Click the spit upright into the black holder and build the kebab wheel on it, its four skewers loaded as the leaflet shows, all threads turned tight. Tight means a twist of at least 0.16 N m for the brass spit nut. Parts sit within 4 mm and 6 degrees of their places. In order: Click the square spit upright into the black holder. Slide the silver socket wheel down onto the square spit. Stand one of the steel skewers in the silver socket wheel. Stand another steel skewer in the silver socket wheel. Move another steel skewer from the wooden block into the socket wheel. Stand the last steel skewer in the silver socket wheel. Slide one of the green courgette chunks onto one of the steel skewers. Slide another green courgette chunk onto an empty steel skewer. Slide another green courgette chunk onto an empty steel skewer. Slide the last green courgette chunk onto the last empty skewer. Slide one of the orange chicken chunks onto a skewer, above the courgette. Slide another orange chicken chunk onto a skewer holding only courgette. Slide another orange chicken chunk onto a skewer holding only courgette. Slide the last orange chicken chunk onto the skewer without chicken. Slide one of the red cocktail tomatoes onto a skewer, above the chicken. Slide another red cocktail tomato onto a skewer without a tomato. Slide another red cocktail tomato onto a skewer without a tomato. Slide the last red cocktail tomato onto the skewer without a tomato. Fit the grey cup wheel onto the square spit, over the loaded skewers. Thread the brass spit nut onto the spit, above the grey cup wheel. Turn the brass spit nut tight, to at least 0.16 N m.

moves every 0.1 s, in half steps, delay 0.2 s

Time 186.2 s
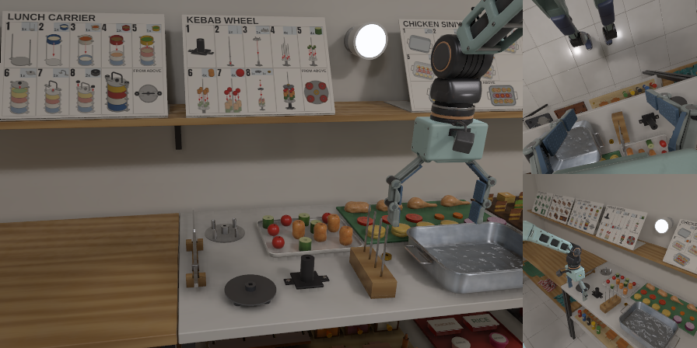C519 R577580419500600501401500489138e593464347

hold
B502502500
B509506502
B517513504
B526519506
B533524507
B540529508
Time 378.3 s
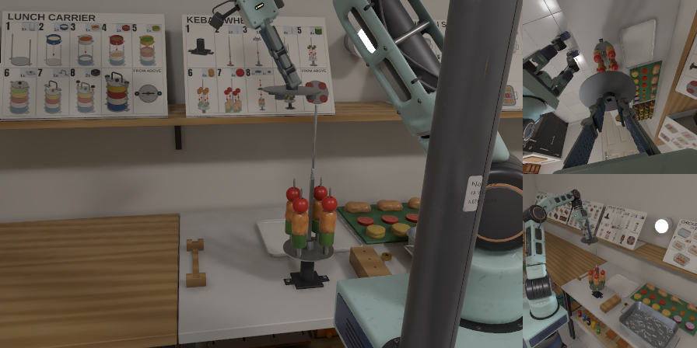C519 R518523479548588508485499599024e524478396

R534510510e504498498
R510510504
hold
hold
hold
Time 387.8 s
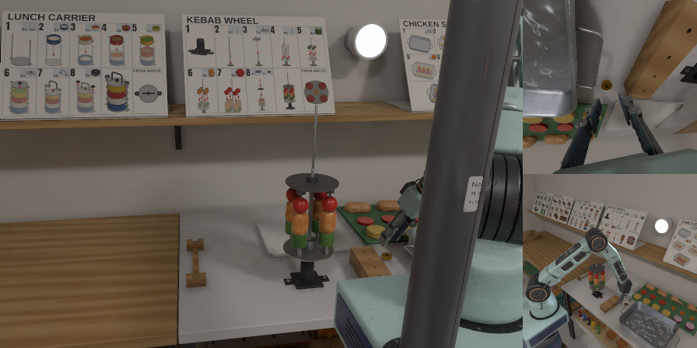C519 R590632510471587540420501440040e598496441

R500536500
R500524500
R500512500
hold
hold
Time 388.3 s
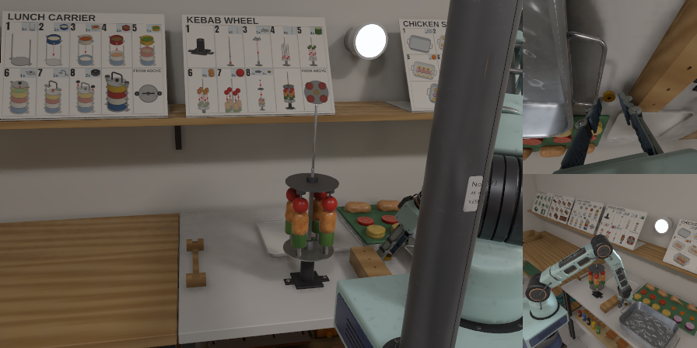C519 R590643510471587540420501441040e603504445

hold
R500500500498500499474
hold
hold
hold
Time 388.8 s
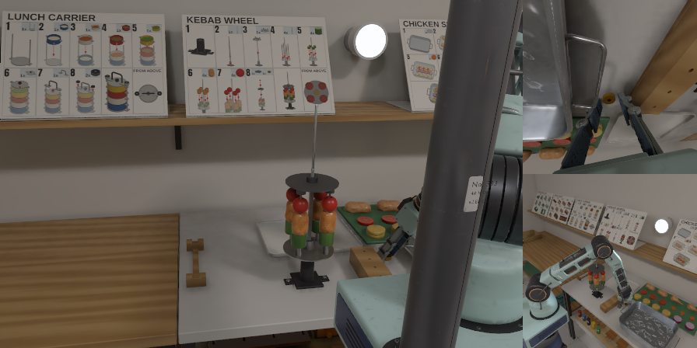C519 R590643510472587539420501441034e603504445

hold
hold
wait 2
R500478500
R498452499502496501500
R489418491502484501500
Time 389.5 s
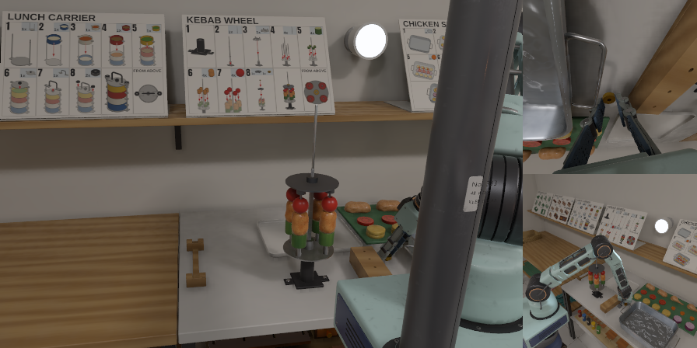C519 R590643510472588539420501441026e602504445

R482394484502472501500
R476382478501464503500
R473382476502462504500e459438453
R472380477501460506500
R471382479500460504500
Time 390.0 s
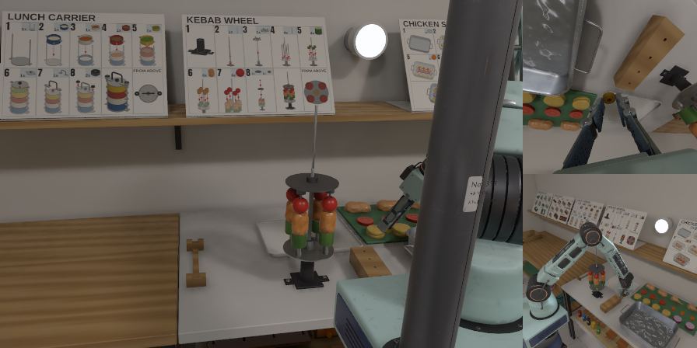C519 R585617506463586534434501425026e594489436

R474382486499462502500
R472378492498462499500
R471378498497462498500
R467382500498466496500
R456386498498470496500
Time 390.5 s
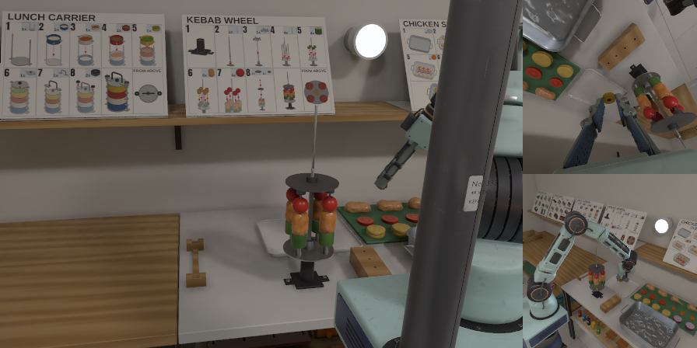C519 R578585502453586519464501407026e586476423

R443390490498474496500
R434396482499478497500
R427406473498482499500
R422408467500484500500
R419414463499486502500
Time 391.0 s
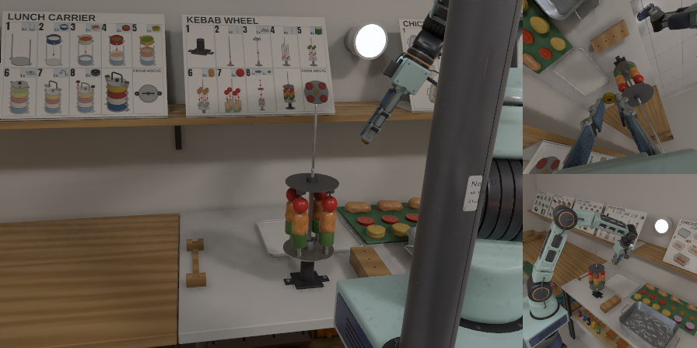C519 R564555499454588507488501401026e579470414

R419416460499486502500
R417420459499486502500
R420428459499486502500
R428440461498486503500
R449464472500488504500
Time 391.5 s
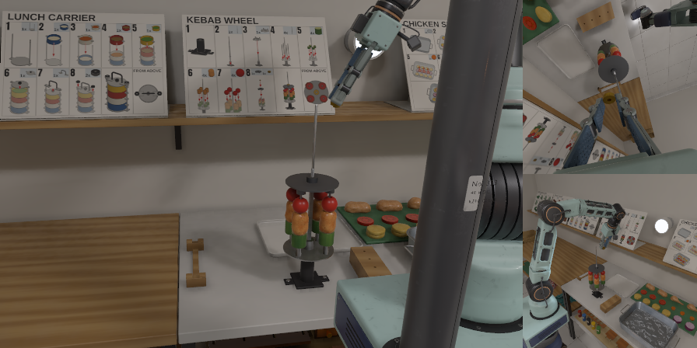C519 R542533488453588500501501400026e573465402

R466484483501490503500
R484496492
R495498497
hold
hold
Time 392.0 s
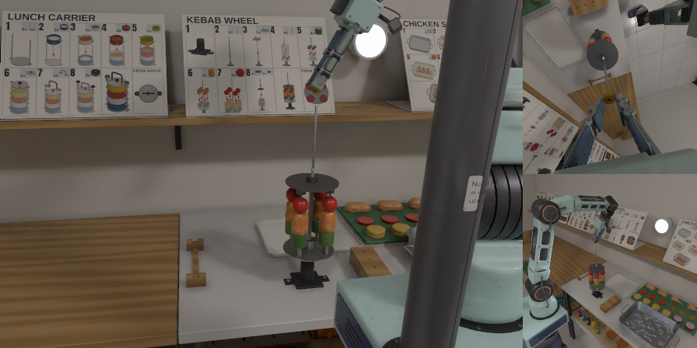C519 R532526482452588497509501400026e571463398

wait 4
R502502501
hold
hold
hold
R500510500
R501522498
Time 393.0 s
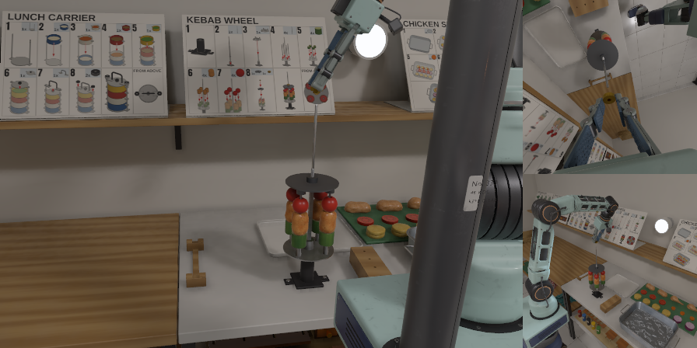C519 R532526482452588496509501400026e571463398

R501528498
R502526501500500500500
R502524501
R500518500
hold
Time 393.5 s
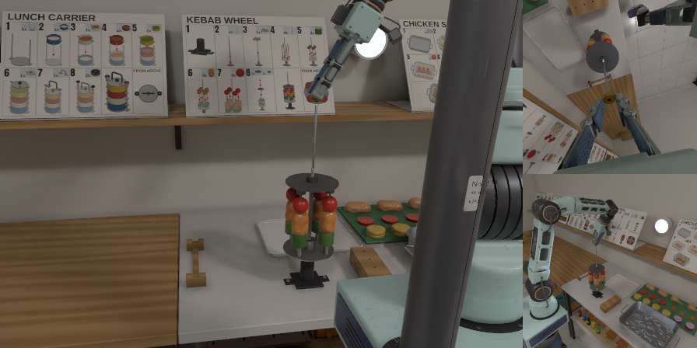C519 R532531482452588496509501400026e572464398

R500502500
R500500500
hold
R500502500
R500520500
R500540500500496500500
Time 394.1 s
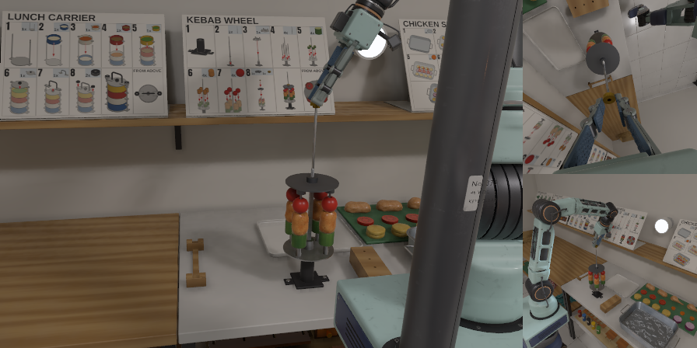C519 R532534482452588496509501400026e572464399

R500548500500476500500
R501548503500456500500
R500546504498448499500
R501546503498446499500
R499544502500446500500
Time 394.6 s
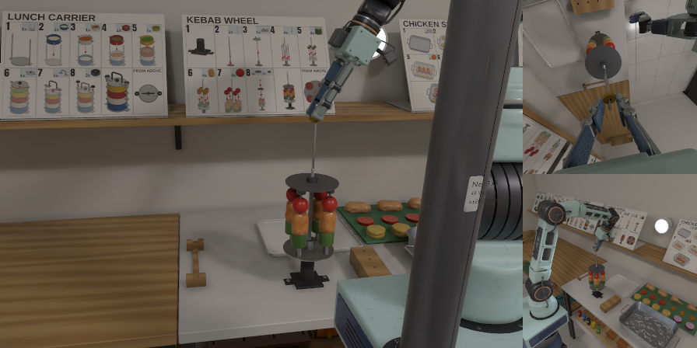C519 R532543482454588488526501403026e571466406

R499544502502446501500e486534560
R497544501502446501500
R497544501500446500500
R499544502500448500500
R499546502500446500500
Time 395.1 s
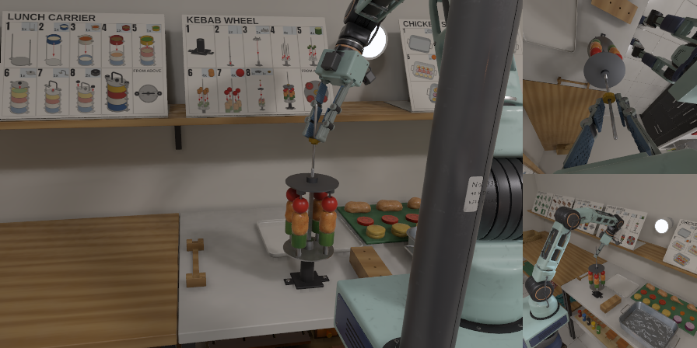C519 R532554483464588468566500425026e569475423

R497544501500446500500
R497540501500450500500
R498534499500462500500
R500528500500474500500
R500522500502486501500
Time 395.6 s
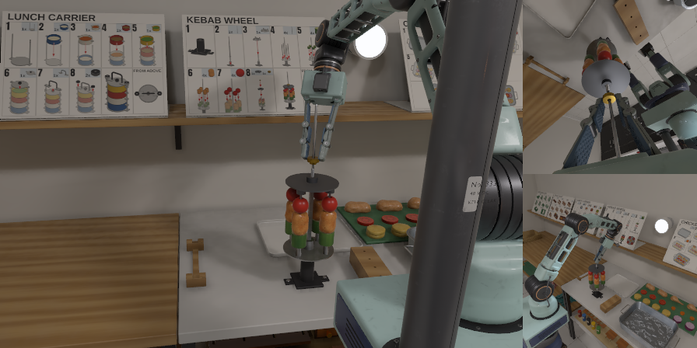C519 R531567484486588454596500471026e565485435

R500520500
hold
R500504500
hold
hold
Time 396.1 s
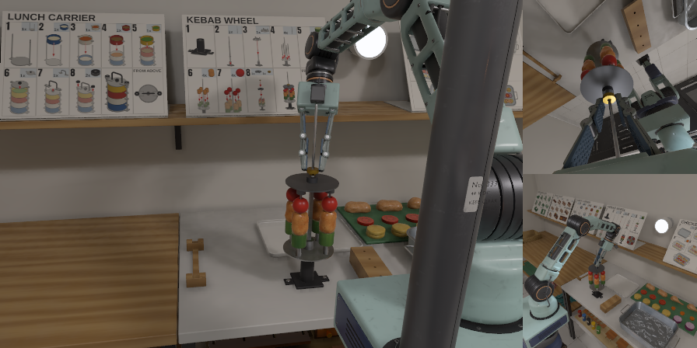C519 R531572484492588453599500483026e563487437

R500504500500522500500
R502504501500546500500
R503504499500570500500
R503504499501590498500
R502504497499602497500e521446433
R502504497498604499500
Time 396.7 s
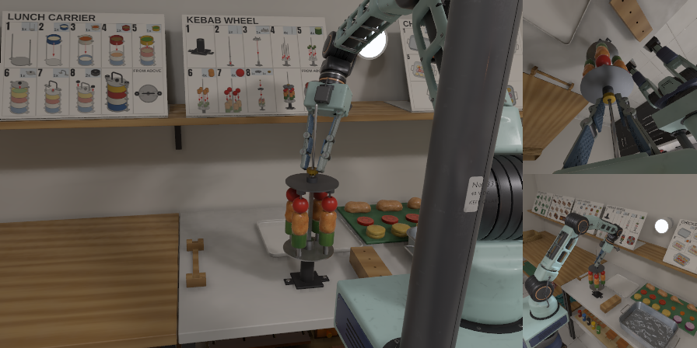C519 R532573483474588460585501447026e567483433

R502504497498604499500
R502504497498604499500
R499504497498600499500
R499504497497600498500
R499504497497600501500
